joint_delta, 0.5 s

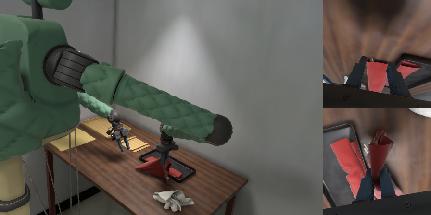R joints 64 51 -101 110 62 -67 -25, 625 -241 118, 0 0 -100, -100 -1 0, 12. L joints 51 44 -92 107 69 -40 -30, 589 48 85, 1 -56 -83, 100 1 0, 38. Torso joints 935. Base. Camera -443 -1088 957, 71 60 -35, 67 -74 9

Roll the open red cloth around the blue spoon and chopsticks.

R500500500500500500500497 L482512504490541544448503 B500500500
